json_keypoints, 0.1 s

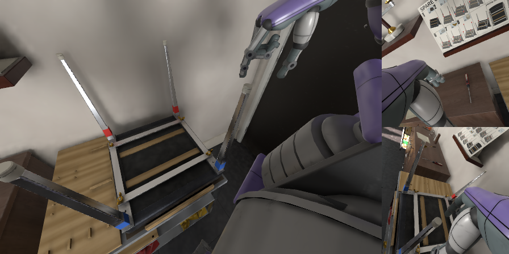R 186 -367 493, 0 1 -100, 80 60 1, 42, tips 15 9 125, 16 89 126, 6 44 74, -10 40 66. L 434 408 652, -1 0 -100, -100 0 1, 96, tips 15 12 123, 21 -106 124, 4 -106 125, -13 -107 122. Base. Head -50 45. Camera 129 -62 599, 45 -54 -71, -77 -64 0
{"right": {"points": [185.3, -368.0, 613.1, 160.9, -385.9, 493.0, 210.4, -348.7, 493.3], "thumb": [15.0, 9.4, 124.8], "index": [16.4, 89.0, 126.4], "middle": [6.3, 43.6, 74.0], "ring": [-9.8, 40.2, 65.6]}, "left": {"points": [434.8, 407.8, 772.4, 376.2, 407.7, 652.7, 492.2, 407.6, 652.1], "thumb": [15.0, 12.0, 123.1], "index": [21.1, -105.7, 124.2], "middle": [4.0, -106.2, 125.3], "ring": [-12.5, -106.9, 121.5]}, "base": [0.0, 0.0, 0.000], "head": [-0.872, 0.787]}

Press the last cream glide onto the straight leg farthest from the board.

{"right": {"points": [226.7, -390.1, 620.3, 199.5, -404.4, 500.4, 251.8, -374.2, 500.2], "thumb": [15.1, 9.6, 124.7], "index": [15.7, 85.5, 125.6], "middle": [6.3, 44.0, 74.2], "ring": [-9.9, 40.2, 65.7]}, "left": {"points": [435.0, 407.4, 772.3, 376.4, 407.4, 652.6, 492.4, 407.3, 652.0]}, "base": [-0.1, 0.0, 0.000]}
